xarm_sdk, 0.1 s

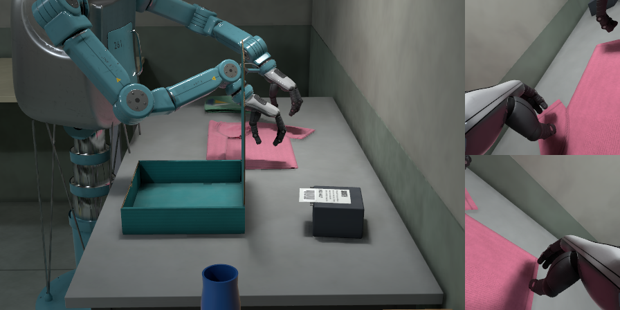R 566 -57 75, 6 -1 -100, 100 -2 6, 34, tips 15 22 124, 21 71 126, 4 71 125. L 580 219 79, 6 -1 -100, -97 23 -6, 34, tips 15 -23 125, 21 -71 125, 4 -71 125. Base. Camera 819 -1784 681, -19 92 -35, 98 20 -1
right.set_servo_cartesian([566.5, -57.3, 74.8, 176.8, 0.3, 89.0])
right.set_gripper_position(304)
right.move_thumb(14.9, 22.1, 124.2)
right.move_index(21.1, 71.5, 125.5)
right.move_middle(4.3, 71.2, 125.4)
left.set_servo_cartesian([580.4, 219.3, 78.8, -176.7, 0.0, -103.5])
left.set_gripper_position(299)
left.move_thumb(14.8, -22.6, 124.7)
left.move_index(21.3, -71.1, 125.3)
left.move_middle(4.1, -71.5, 125.2)
base.move(0.0, 0.0, 0.0)

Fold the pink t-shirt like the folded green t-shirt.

right.set_servo_cartesian([595.3, -54.6, 66.7, 177.3, 0.2, 89.3])
right.set_gripper_position(307)
right.move_thumb(15.1, 21.7, 124.3)
right.move_index(20.9, 71.0, 125.4)
right.move_middle(4.4, 70.5, 125.2)
left.set_servo_cartesian([606.6, 230.6, 69.1, -177.3, -0.1, -105.0])
left.set_gripper_position(300)
left.move_thumb(14.9, -22.3, 124.7)
left.move_index(21.3, -71.2, 125.2)
left.move_middle(4.1, -71.5, 125.1)
base.move(-0.1, 0.0, 0.0)
